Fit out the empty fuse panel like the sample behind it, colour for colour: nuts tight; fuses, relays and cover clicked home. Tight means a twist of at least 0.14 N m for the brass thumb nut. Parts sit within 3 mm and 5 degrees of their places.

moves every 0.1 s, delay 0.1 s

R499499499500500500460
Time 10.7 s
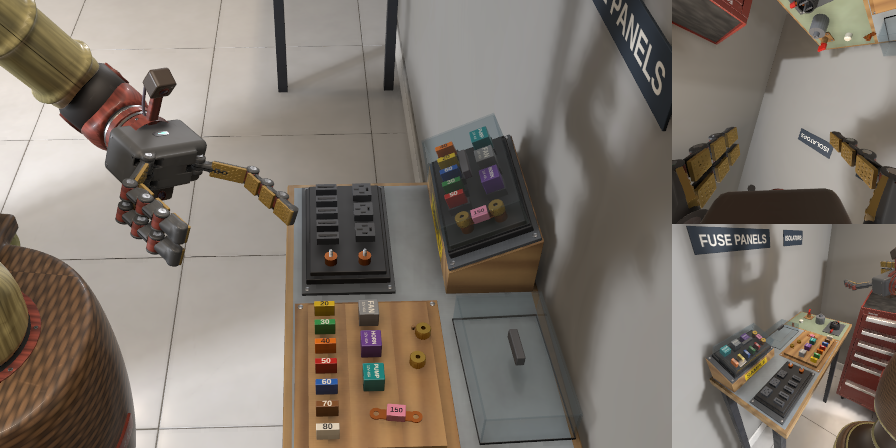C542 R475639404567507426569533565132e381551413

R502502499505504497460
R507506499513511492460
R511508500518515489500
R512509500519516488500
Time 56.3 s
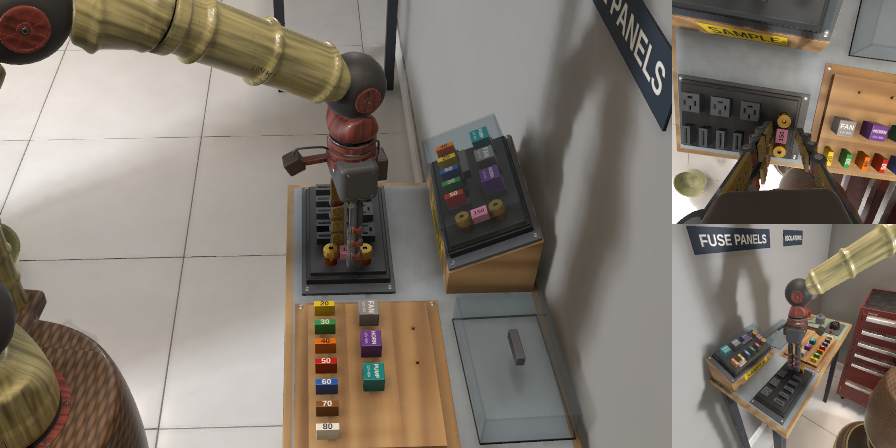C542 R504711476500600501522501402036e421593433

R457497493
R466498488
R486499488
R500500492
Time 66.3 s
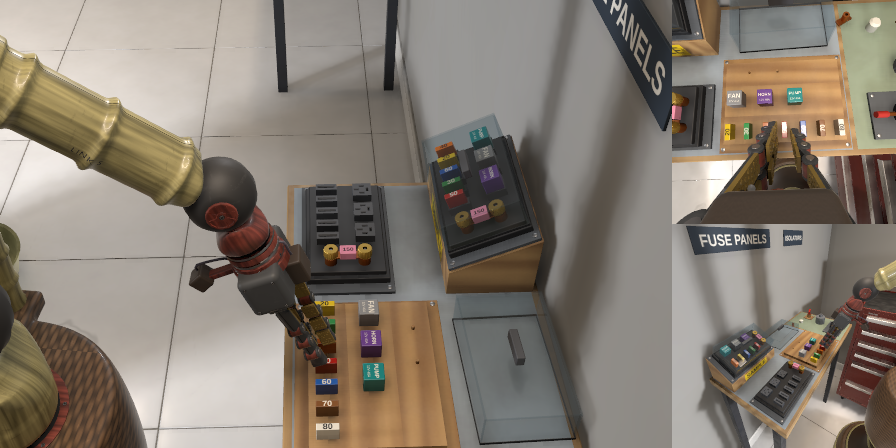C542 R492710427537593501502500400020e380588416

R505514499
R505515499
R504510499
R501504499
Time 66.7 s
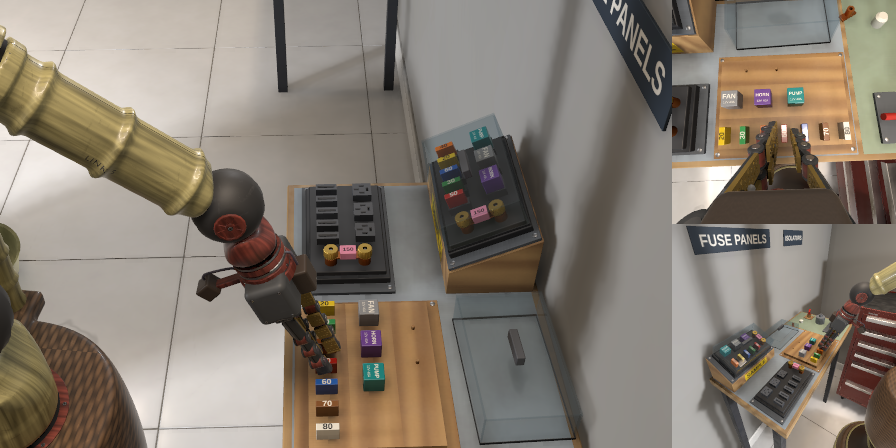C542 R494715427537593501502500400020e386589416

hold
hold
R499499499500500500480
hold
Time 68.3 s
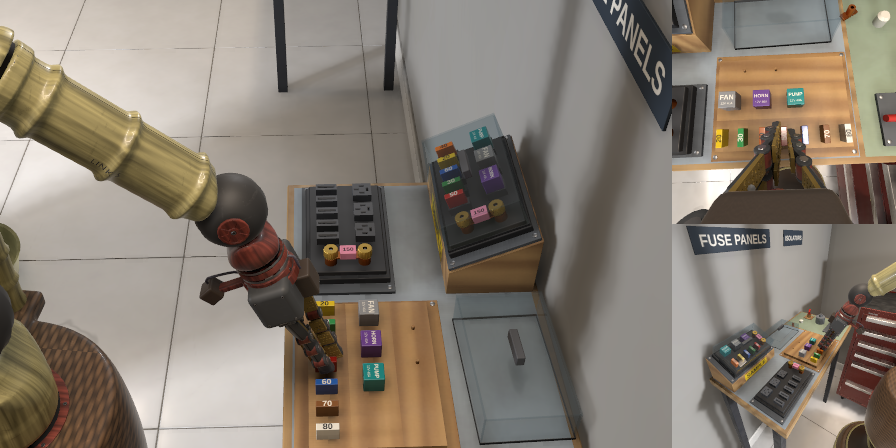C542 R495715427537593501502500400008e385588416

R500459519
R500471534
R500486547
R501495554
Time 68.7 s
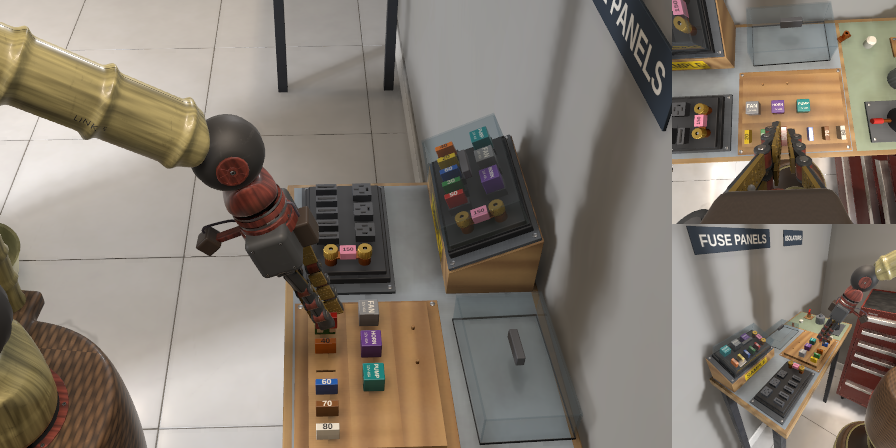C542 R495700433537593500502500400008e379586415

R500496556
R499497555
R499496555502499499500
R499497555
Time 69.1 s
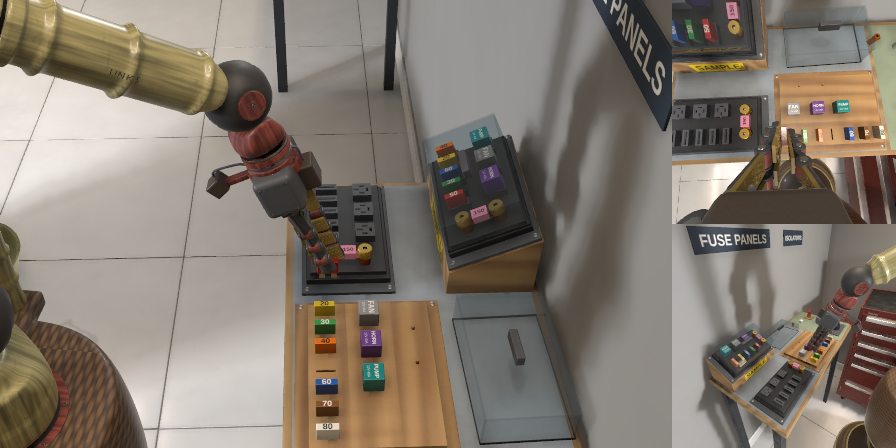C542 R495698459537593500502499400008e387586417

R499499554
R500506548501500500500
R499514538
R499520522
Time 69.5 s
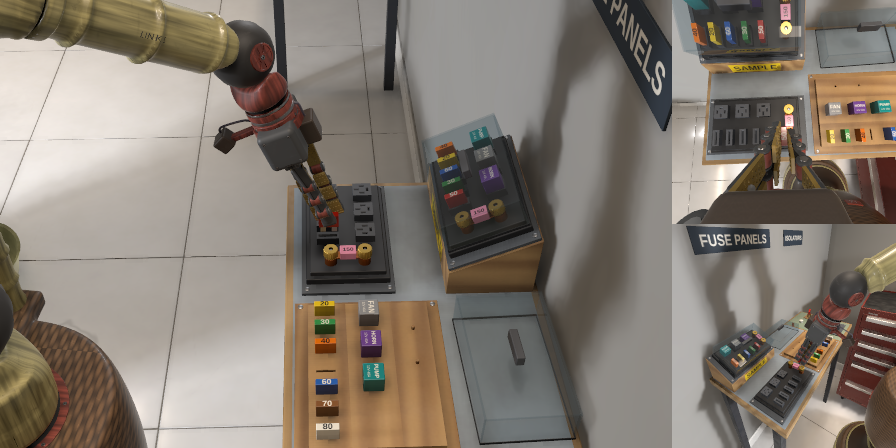C542 R495698481537593500502499400008e396587424

R498519507
R498511499
R499503498
hold
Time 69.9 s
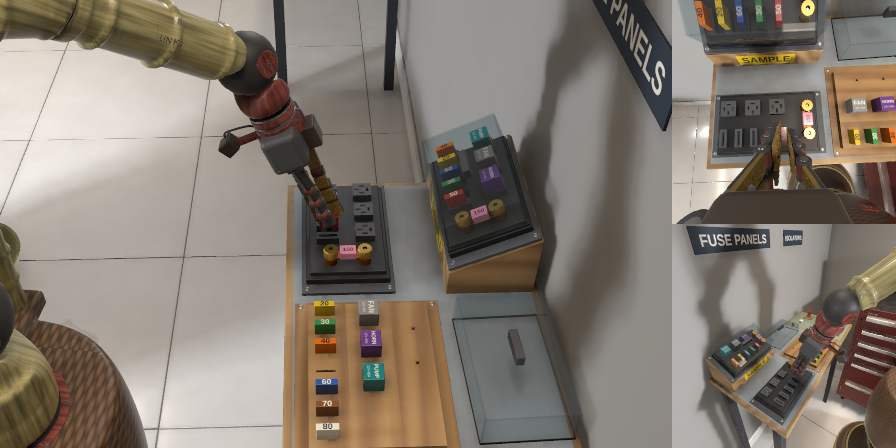C542 R495706487537593501502500400008e400589428

hold
hold
hold
R497499499
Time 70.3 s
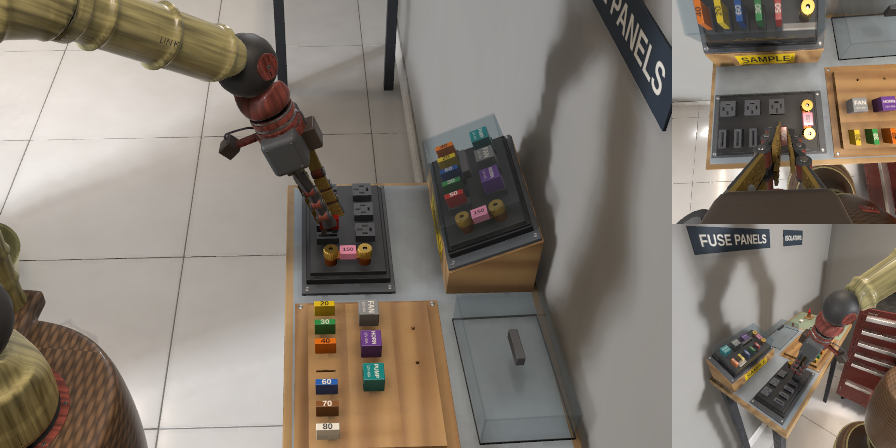C542 R495706487537593501502500400008e400589429

R496500500
R497501500
R498503499
R499505499
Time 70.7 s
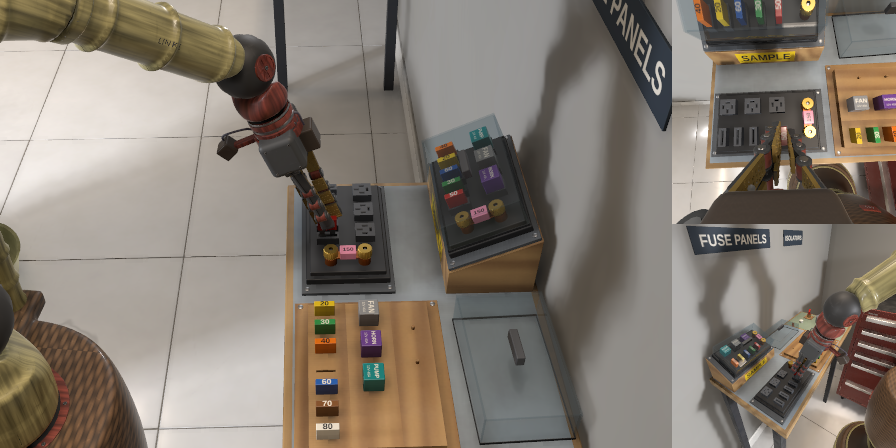C542 R495707488537593501502500400008e400589429

R499507499
R499509499
R498511499
R498511499
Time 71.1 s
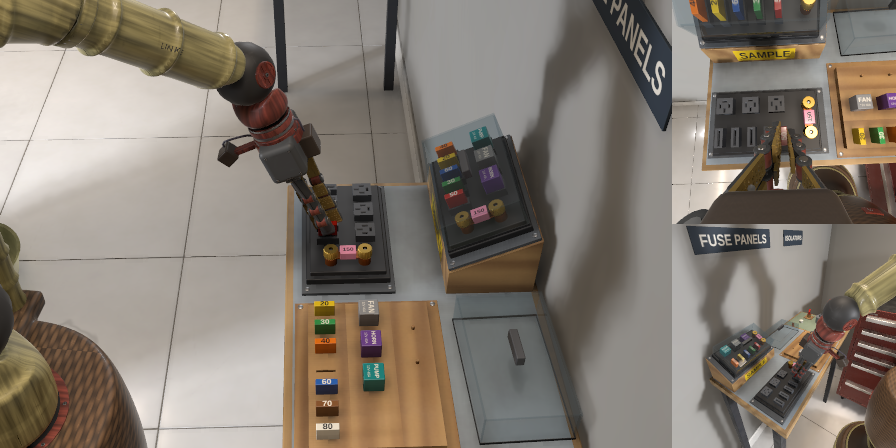C542 R495709487538593501502500400008e401590429

R499511499
R499510499
R499511499
hold
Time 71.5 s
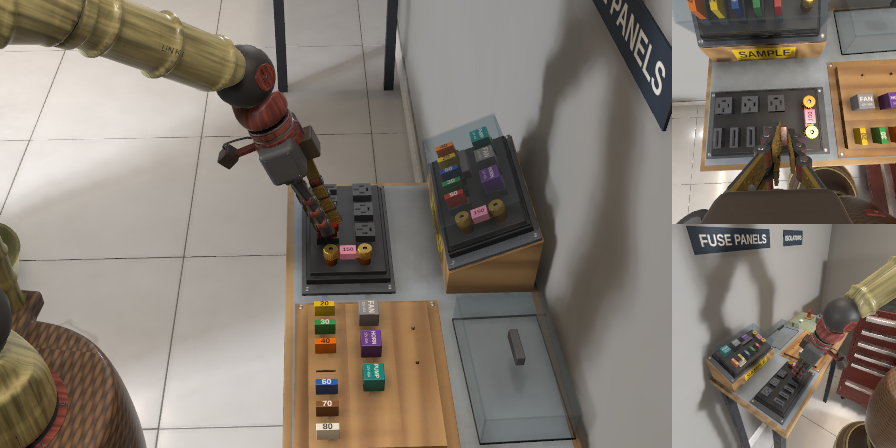C542 R495710488538593501502500400008e402590430

hold
R498505499
R498500499500500500510
R498498499500500500507
hold
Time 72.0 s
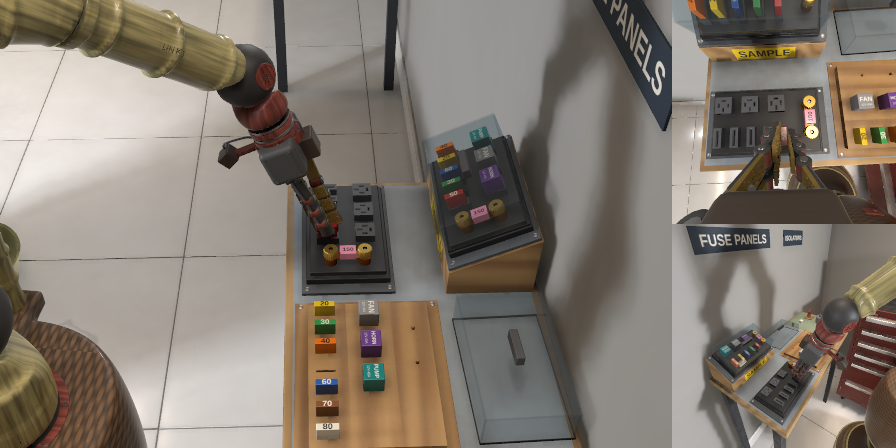C542 R495710488538593501502500400008e402590430

hold
hold
R499498499
R499496499
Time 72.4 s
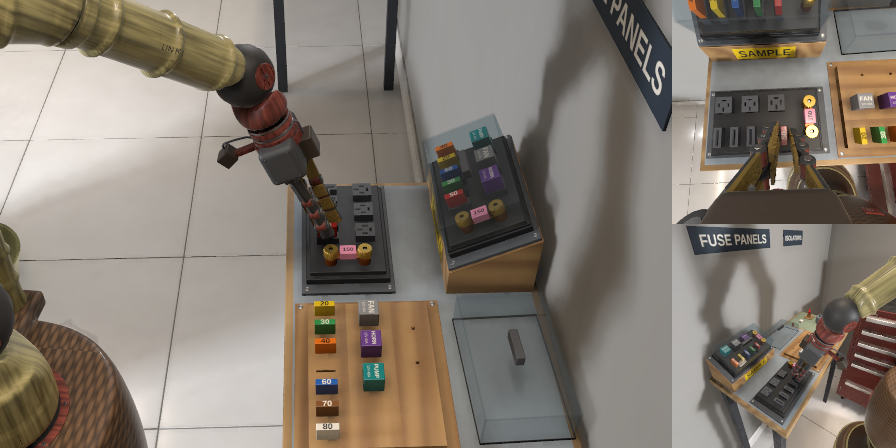C542 R494710488538593501502500400016e401590430

R494486499
R489475496501500500505
R488473480
R490480462500500500500
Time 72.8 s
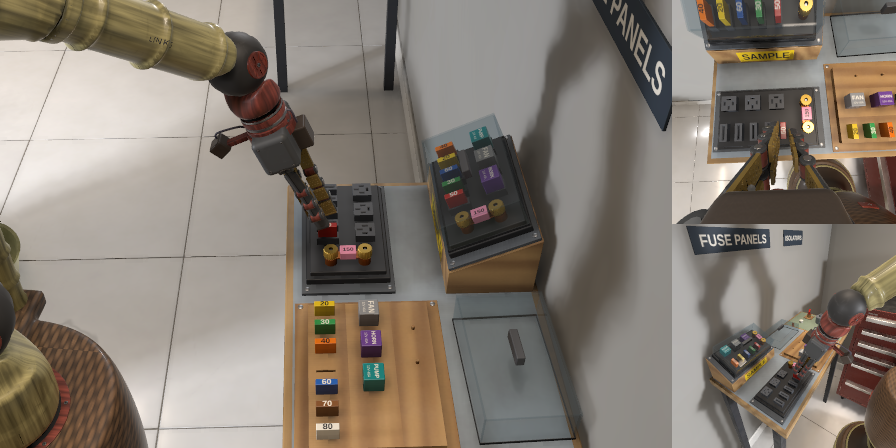C542 R492704486538593502503501400016e398589427

R493491451
R496499448
R497503447
R498504448
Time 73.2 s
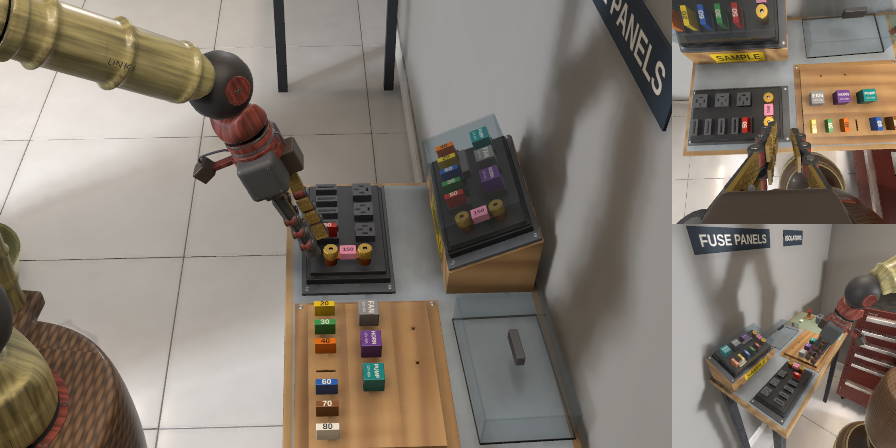C542 R490701468538593502503501400021e387586417

R499507451e486503494
R501512457e493504499
R504515470
R506515483
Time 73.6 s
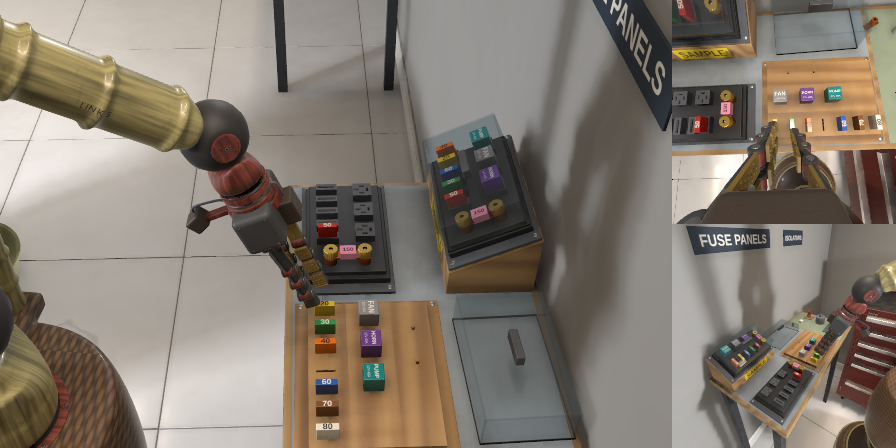C542 R490705446538593502503501400021e380587414

R504511493
hold
hold
hold
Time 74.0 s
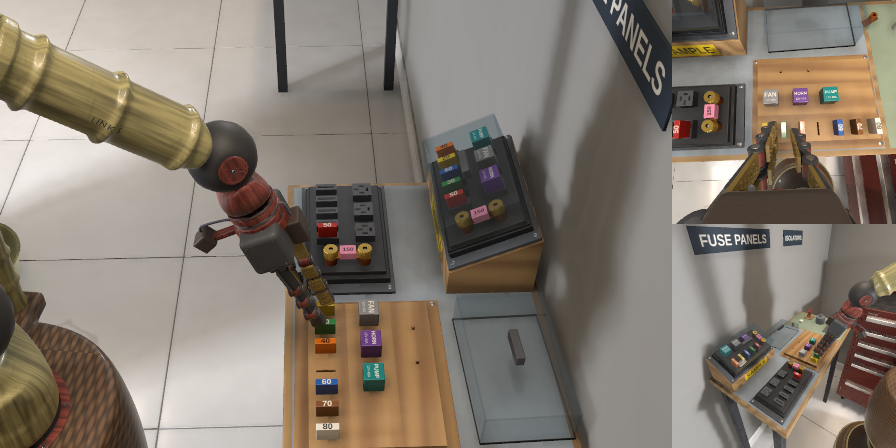C542 R492709444538593501503500400021e383588415

R502507499
R505515500
R505517500
R504512499
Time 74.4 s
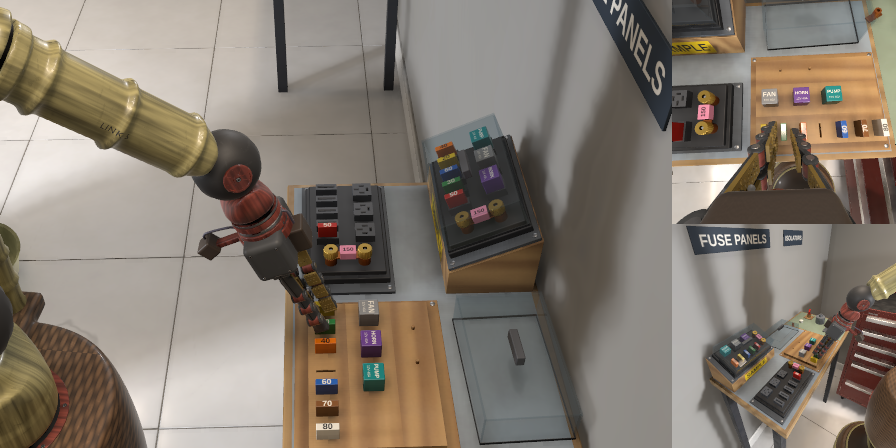C542 R493714444538593501502500400021e386588416

R501505499
hold
hold
R499499499500500500479
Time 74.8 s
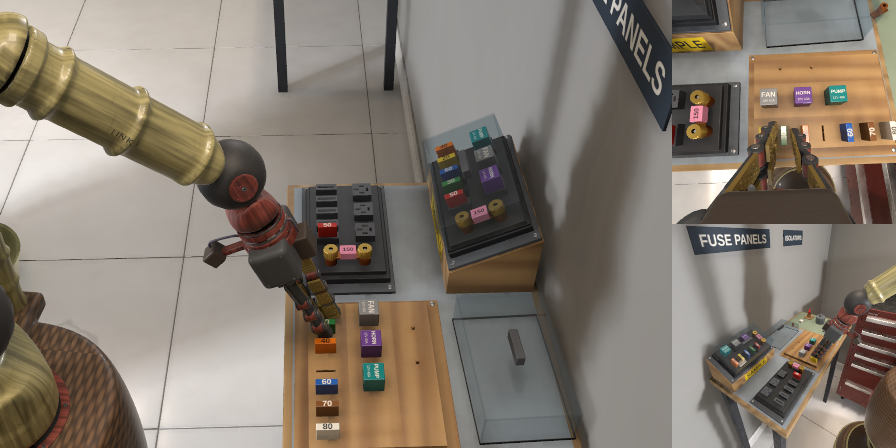C542 R494716444538593501502500400021e389589417

hold
hold
hold
hold
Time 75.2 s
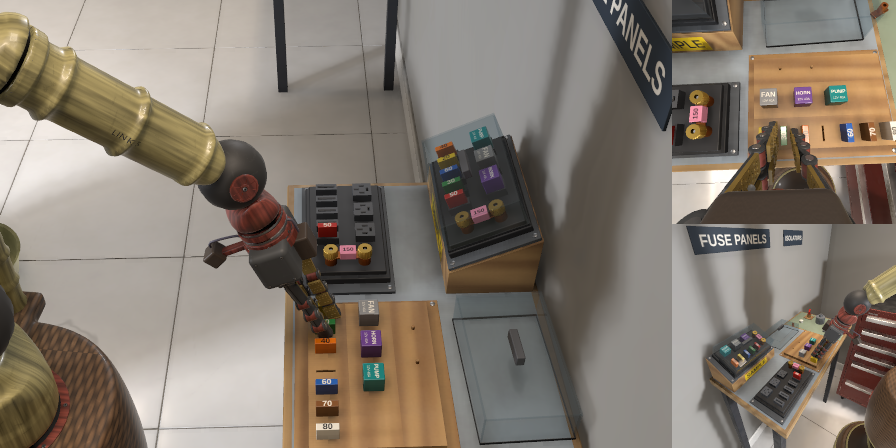C542 R494716444538593501502500400016e389589417

hold
hold
hold
hold
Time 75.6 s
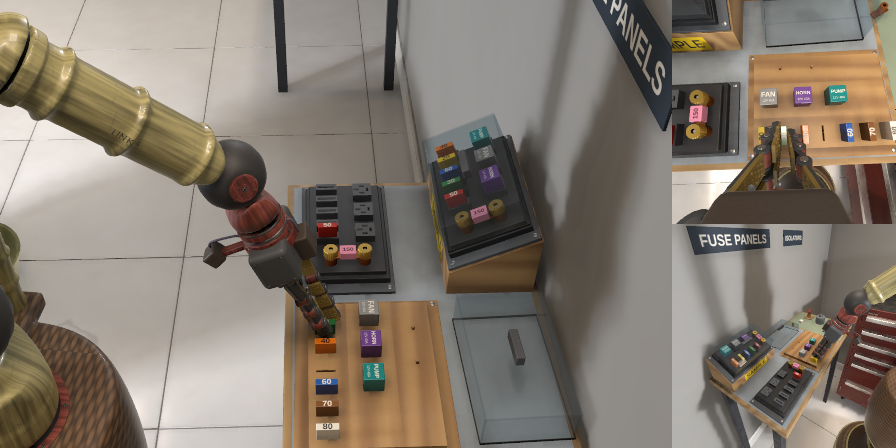C542 R494716444538593501502500400009e389589417

hold
R499496499
R499484499
R499470501
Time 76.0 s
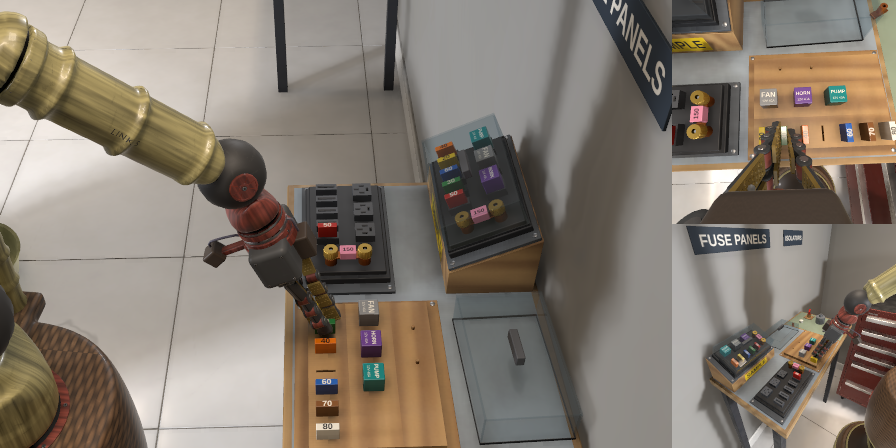C542 R494716444538593501502500400009e389589417

R499460509
R500459521
R501471537
R501485550
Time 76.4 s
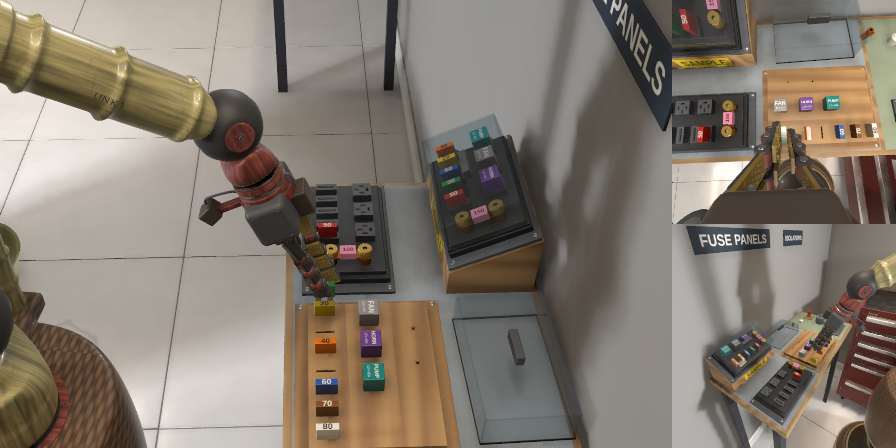C542 R494702448538592501502500400008e383587415

R501494556
R500496557
R499496556
R499497555
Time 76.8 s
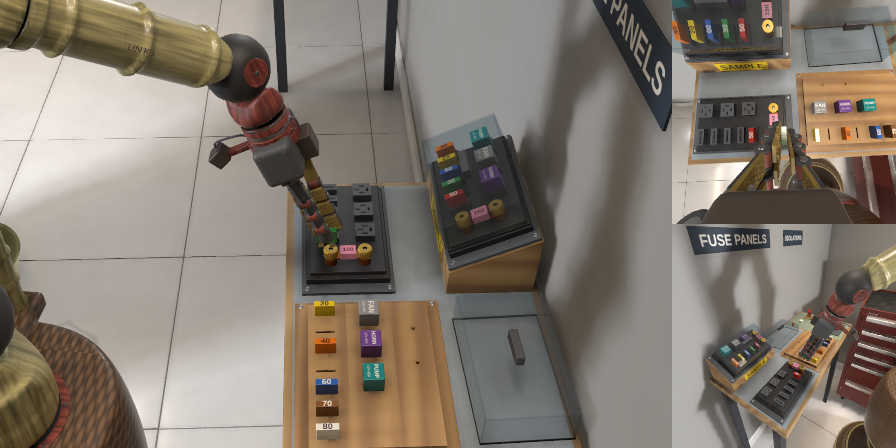C542 R494698471537593500502499400008e391586420

R499505550
R500513541
R499519523501499499500
R499519507
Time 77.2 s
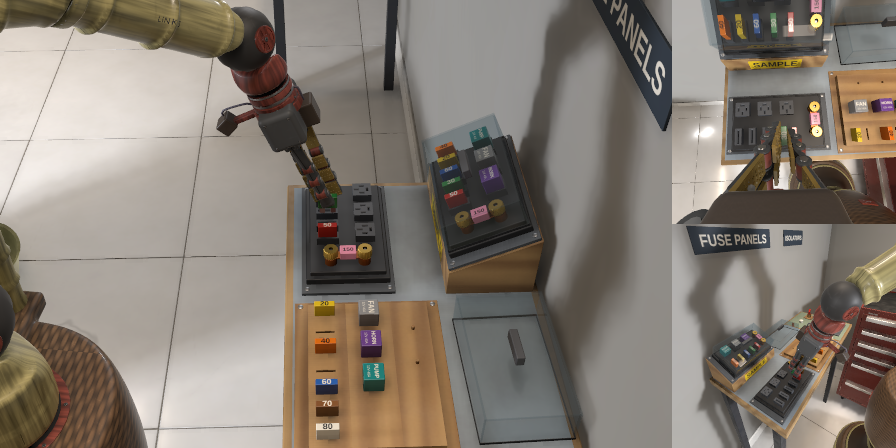C542 R495701494537593500502499400008e400588429

R499512499
R499503498501500500500
hold
hold
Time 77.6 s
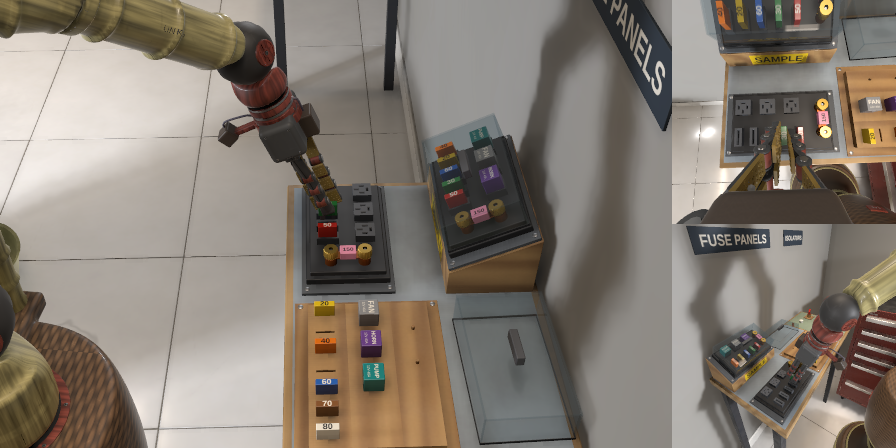C542 R495706495538592502503501400008e402590432

R498501500
R497503500
R498504499
R498504499
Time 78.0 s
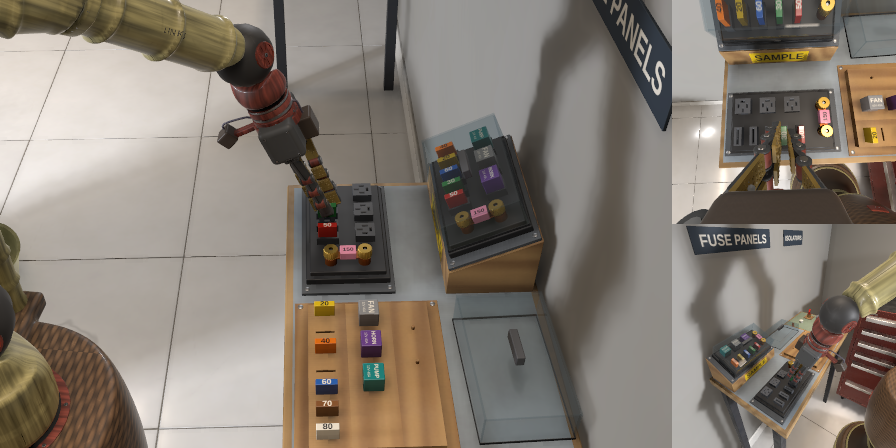C542 R494707495538593501503500400008e402590432

R499505499
R499506499
R499511499
R499512499
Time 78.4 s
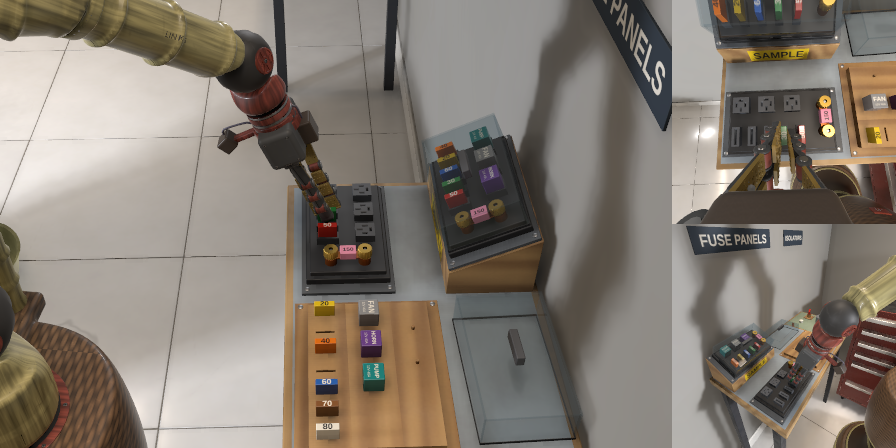C542 R494709495538592501503500400008e403590433

R498512499
R498511499
R498512499
R498513499
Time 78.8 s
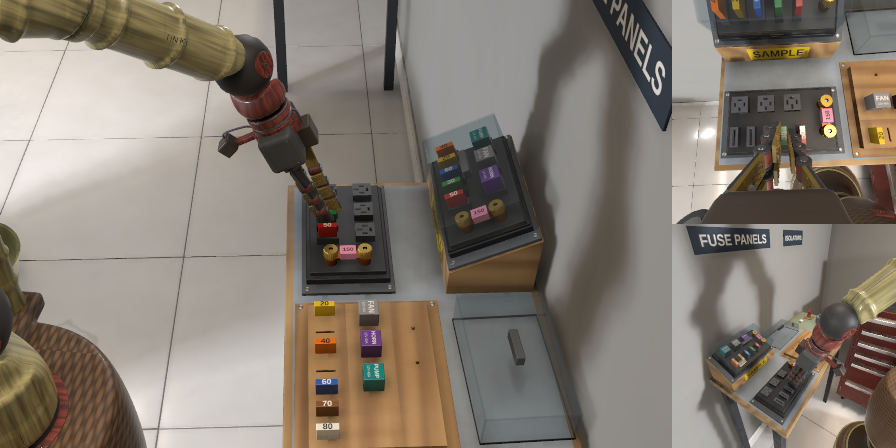C542 R494710495539592501503500400008e404591433

hold
hold
R498506499
R498500499500500501510
R498499499501500501507
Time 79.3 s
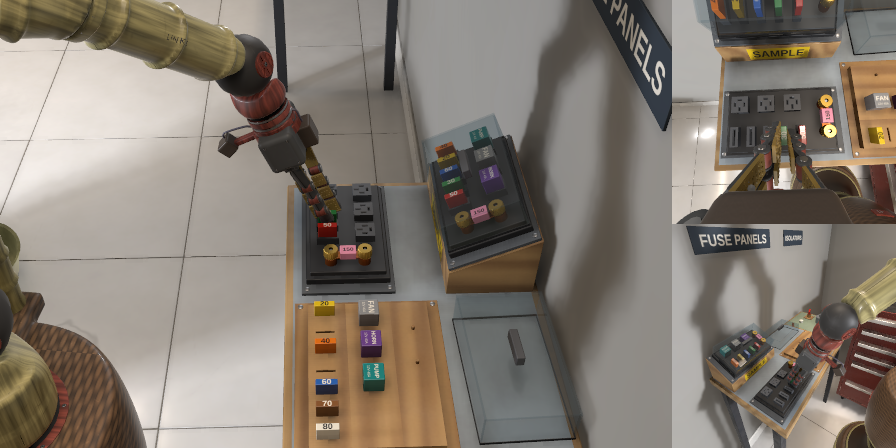C542 R494710495538592501503500400008e404591434

hold
hold
hold
hold
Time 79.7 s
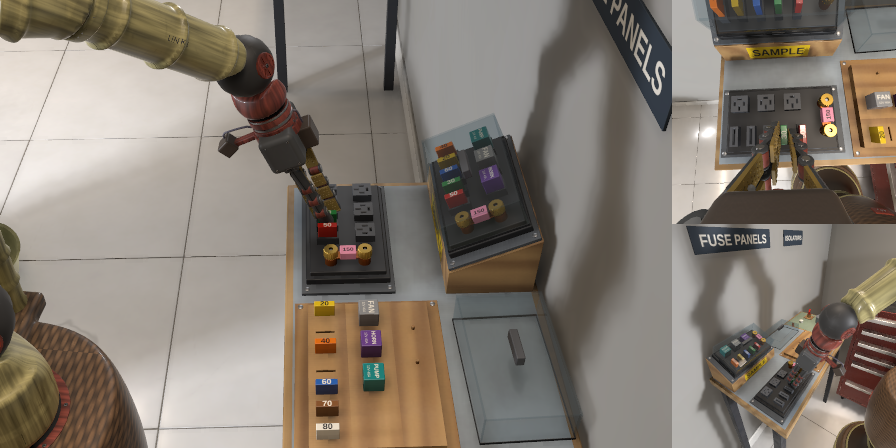C542 R494711495538593502502501400016e403591433

R499495499
R495485499
R490475496500500500505
R488474481
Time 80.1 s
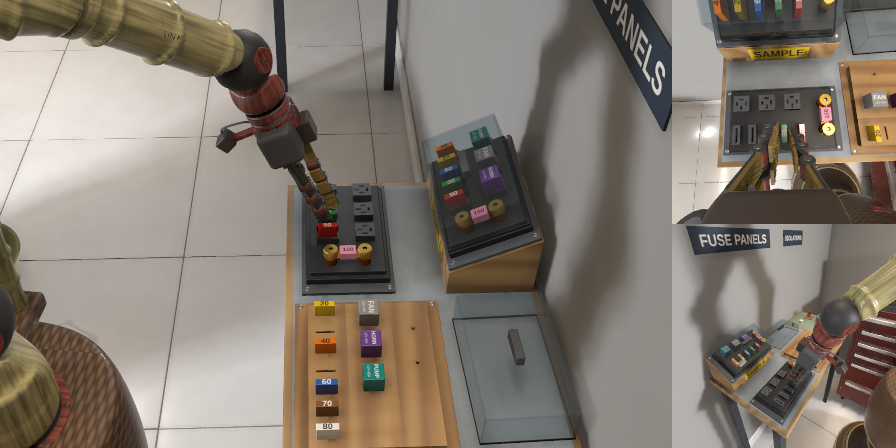C542 R493707495538593502503501400016e402590432

R490480464
R494489452
R498496449
R499501448
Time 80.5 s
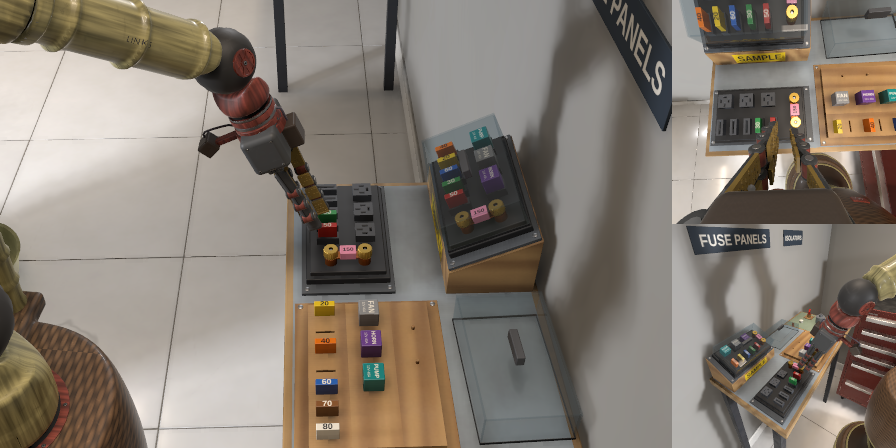C542 R490700479538592503503502400021e392587422

R499501448
R498501447
R498500447
R498501447
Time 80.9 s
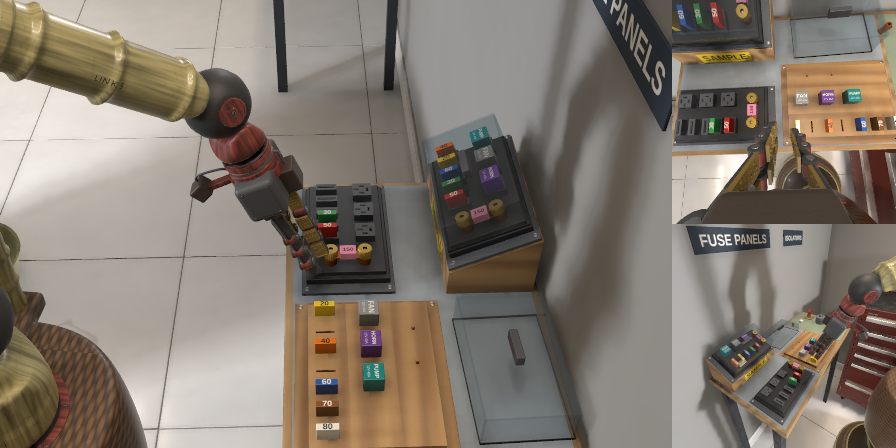C542 R490701457538593503503502400021e383586415

R499501448
R499501448499500501500
R500502448
R502506451
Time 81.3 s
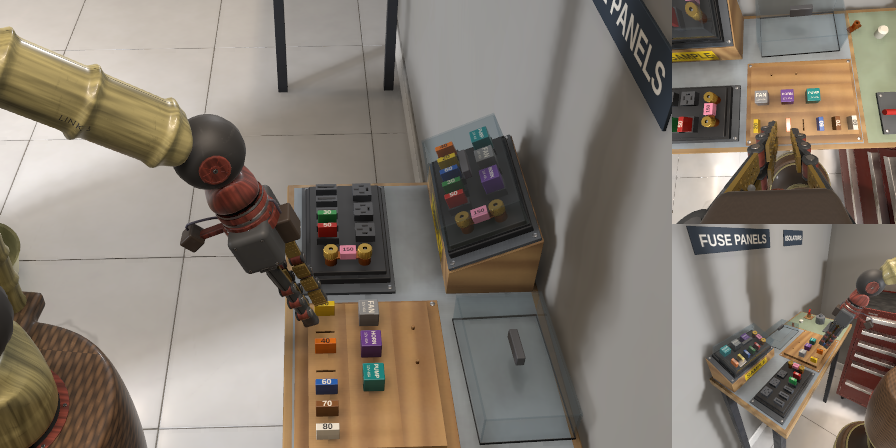C542 R489702435537593503503502400021e376586414

R503510457
R504514470
R505516484
R503510493
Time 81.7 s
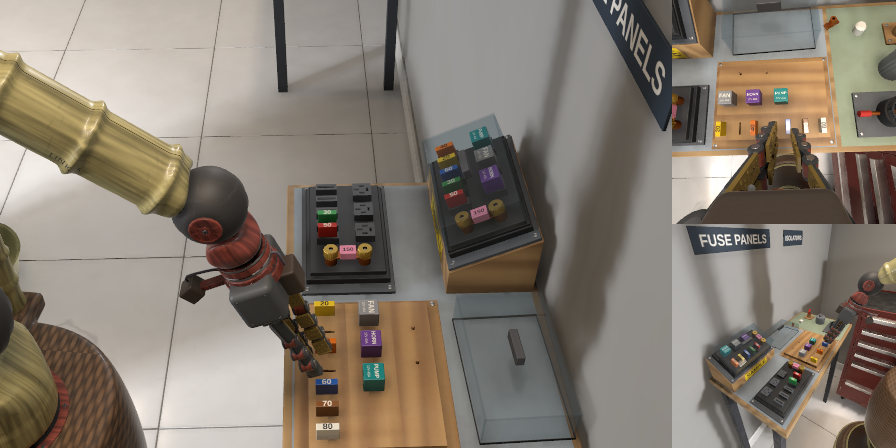C542 R491707419537593502503501400021e378586416

hold
R499498499
hold
R500501499
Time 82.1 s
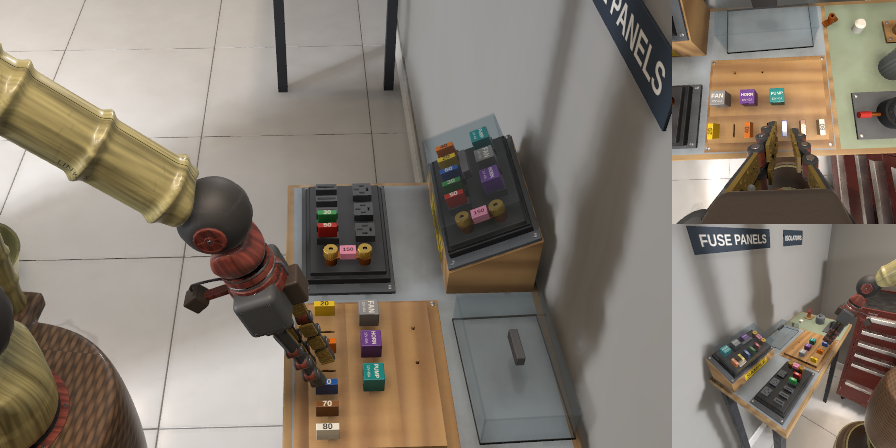C542 R492709419537593501503500400021e380586416

R503508499
R505514499
R506516499
R505512499
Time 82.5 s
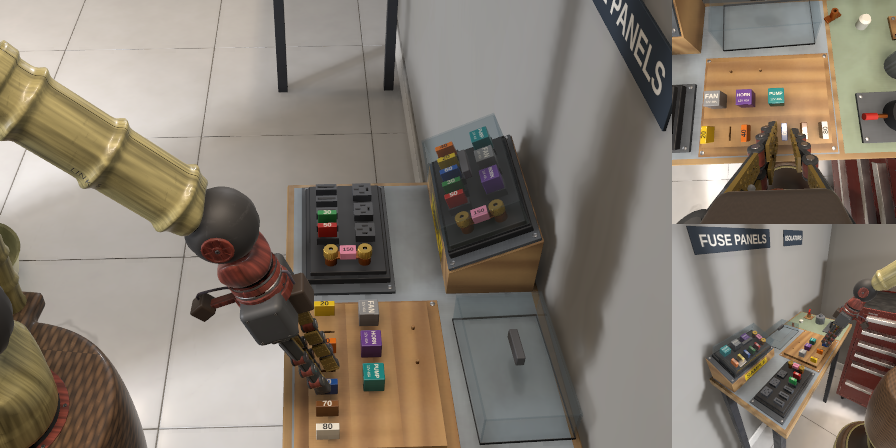C542 R494714419537593501503500400021e384587416

R502506499
hold
R498498499
R498498499500501500479
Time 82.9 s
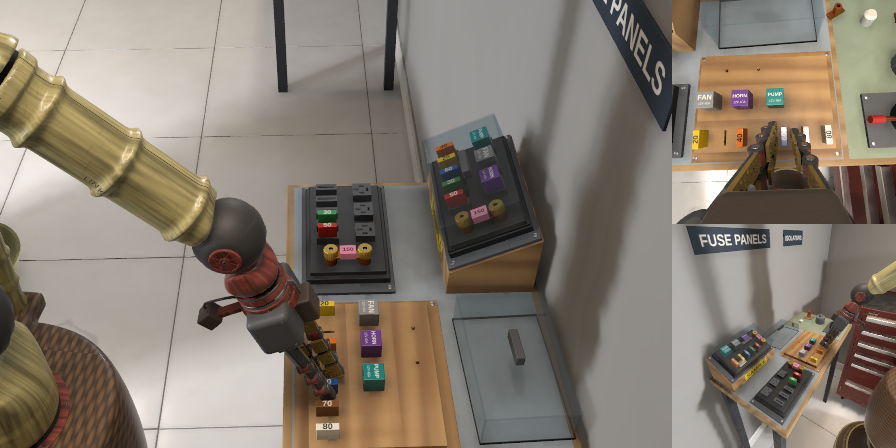C542 R495717418537593501503500400021e388587416

hold
hold
hold
hold
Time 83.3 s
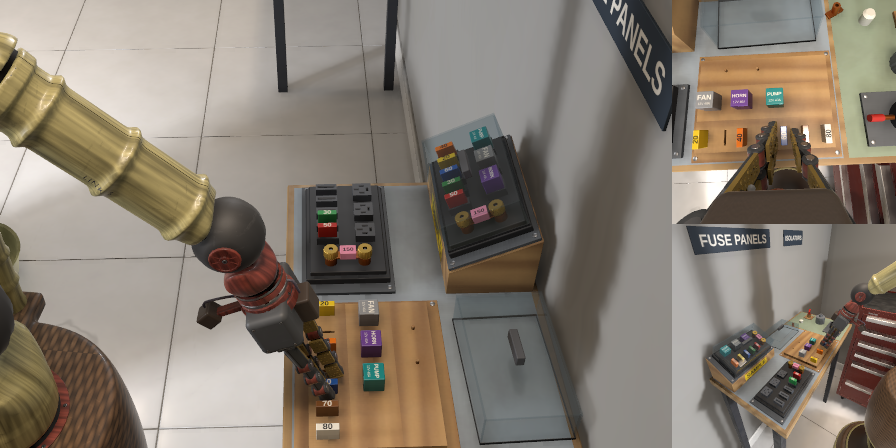C542 R495717418537593501502500400019e388587416

hold
hold
hold
hold
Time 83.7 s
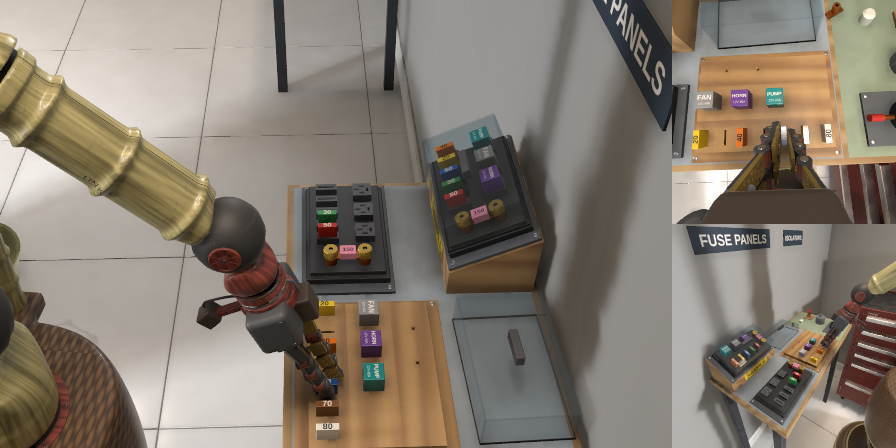C542 R495716418537593501502500400009e388587416

hold
R499496499
R500485499
R500472501
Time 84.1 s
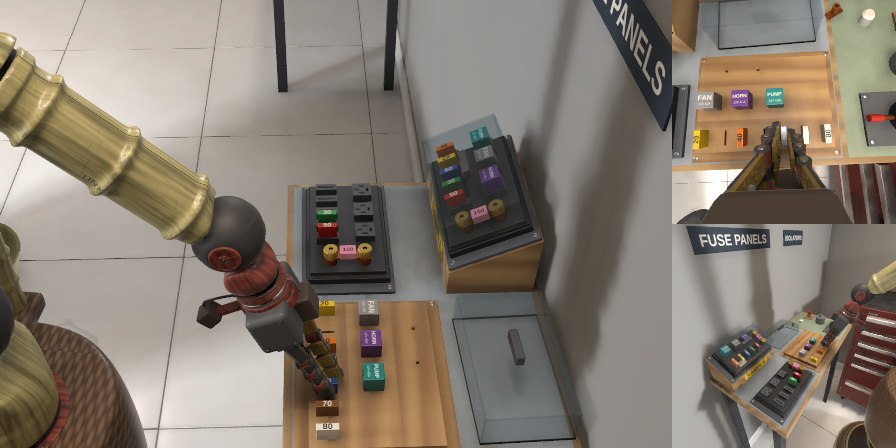C542 R495716418537593501502500400009e388587416

R499461508
R498460518
R499471534
R500486547500499500500
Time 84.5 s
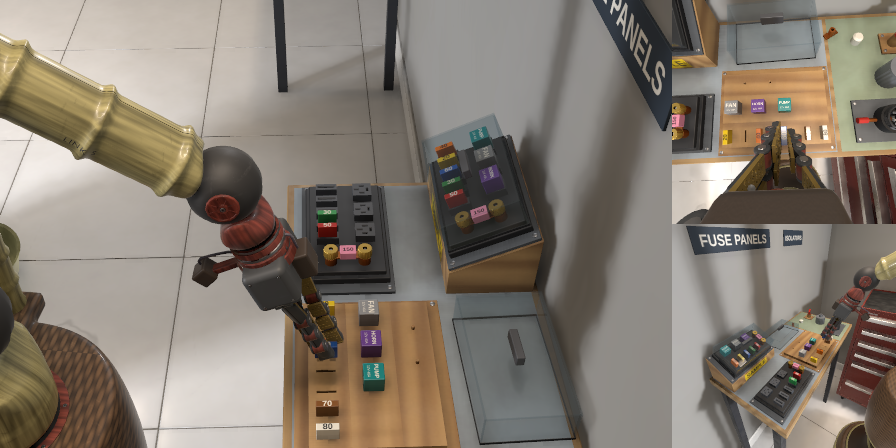C542 R495701424537593501502500400008e379585416

R500495554
R499497555
R498497555
R498497554
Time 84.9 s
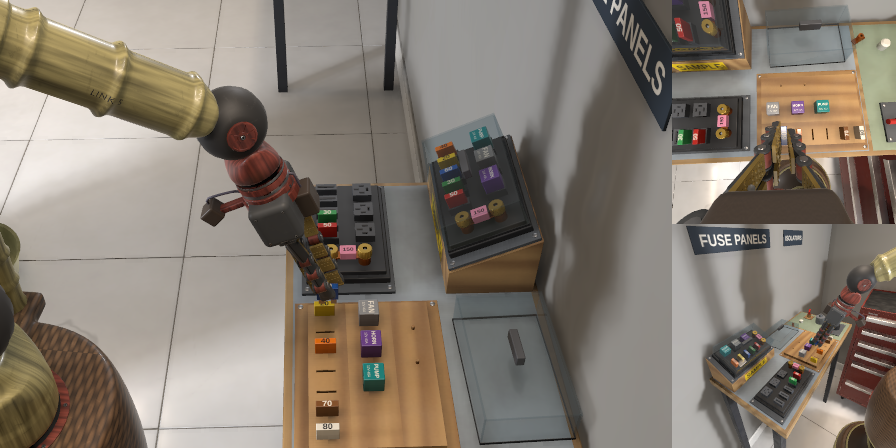C542 R495698447537593500502499400008e382585415

R499497555
R498498555
R498498555
R498498555
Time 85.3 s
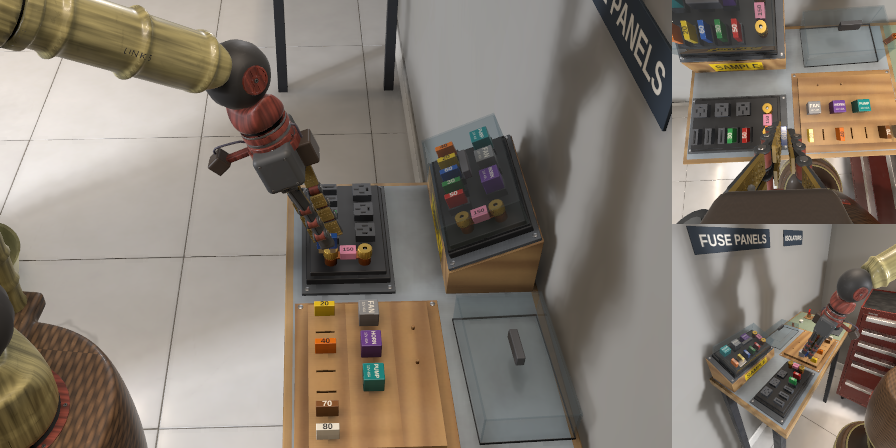C542 R495697471537593500502499400008e390585419

R499498555
R499500553
R499507547
R498514538
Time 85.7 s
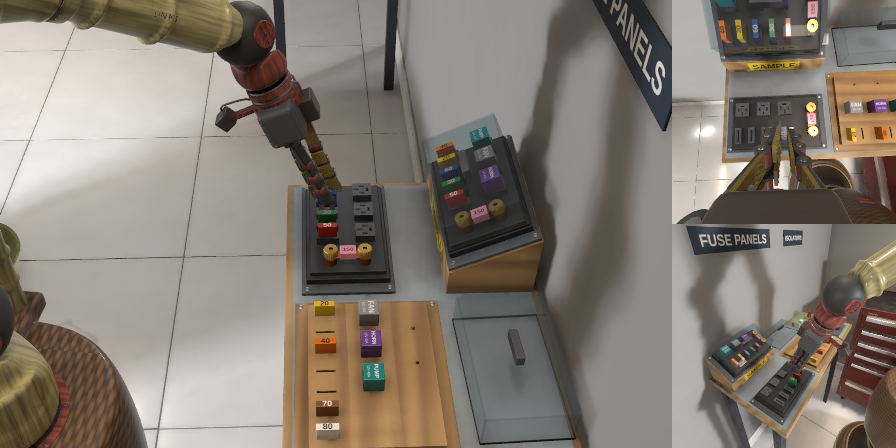C542 R494698494537593501502500400008e399586428

R498519521
R499519506
R499511499
hold
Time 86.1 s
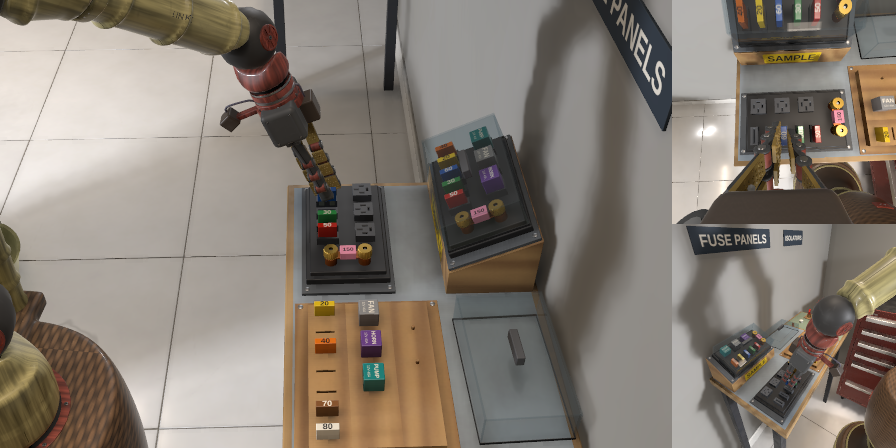C542 R494706502537593501503500400008e405589436

R498499499
hold
hold
Re499506499
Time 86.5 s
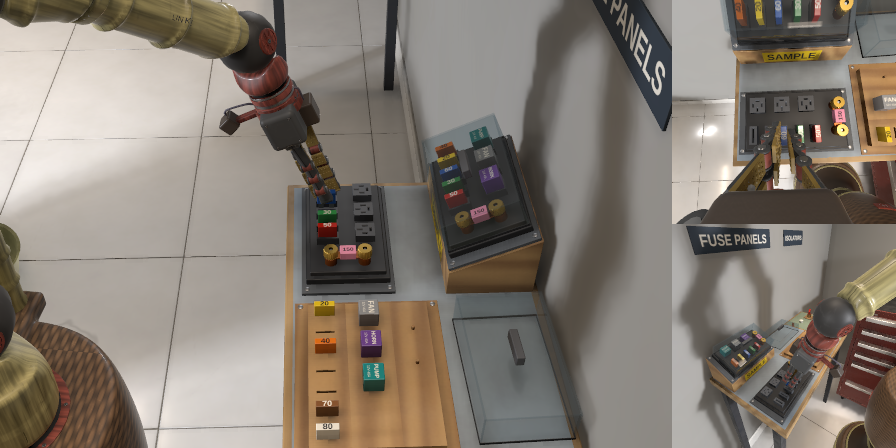C542 R494706502537593502503501400008e405589436

hold
R499498499
R499499499
R499501499
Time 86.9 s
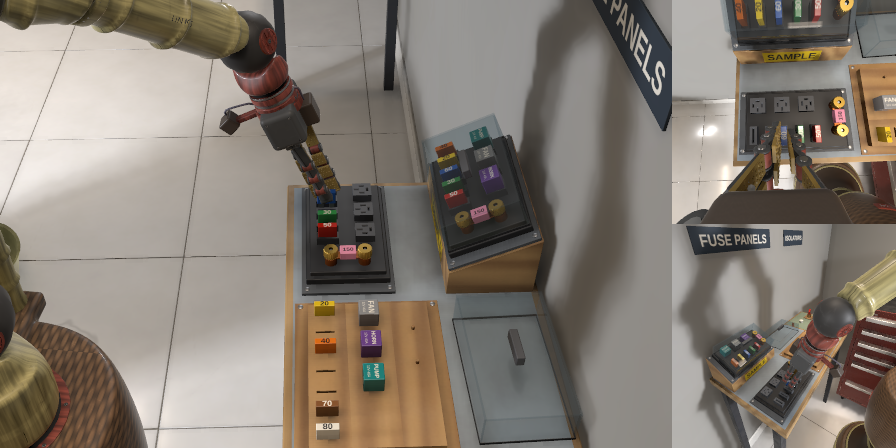C542 R494706502537593502503501400008e405590436

R499502499
R499503499
R499504500
R499505500
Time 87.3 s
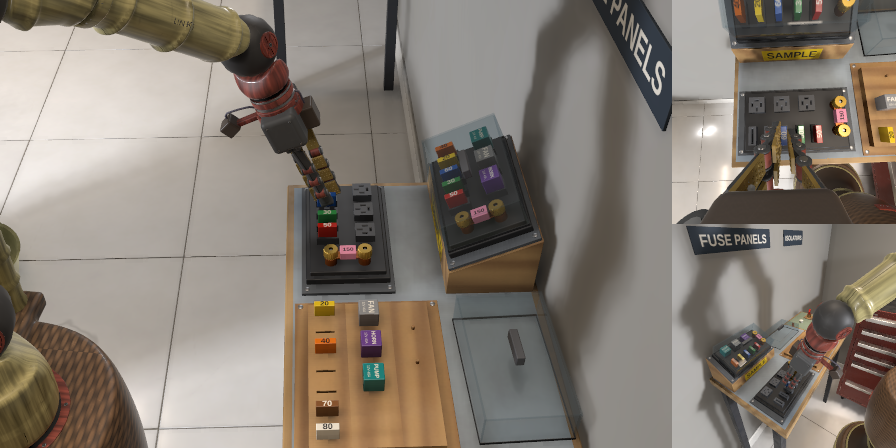C542 R494708502537593502503501400008e405590436

R499508499
R499511499
R499511499
R499512499
